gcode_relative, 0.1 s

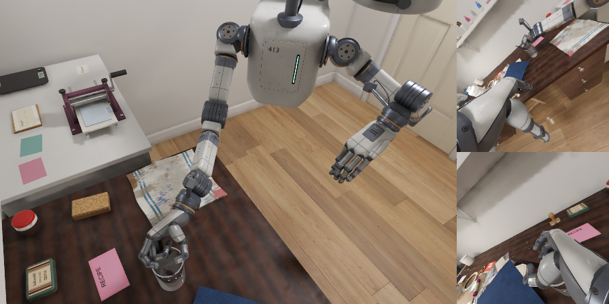R 755 -155 141, 83 43 -36, 45 -89 -5, 19, tips 17 23 107, 18 71 108, 6 43 72, -10 40 63, -22 39 57. L 398 240 236, 0 1 -100, -69 72 1, 96, tips 15 12 123, 21 -106 124, 4 -106 125, -13 -107 122, -28 -104 102. Camera 1009 53 826, -69 -17 -71, -25 97 1

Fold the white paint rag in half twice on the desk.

T1 G91 G1 X-4.7 Y-3.5 Z3.8 A0.0 B0.0 C0.0 S27.0
T1 M100 (thumb) -1.8 -10.1 4.3
T1 M100 (index) -1.5 11.2 5.2
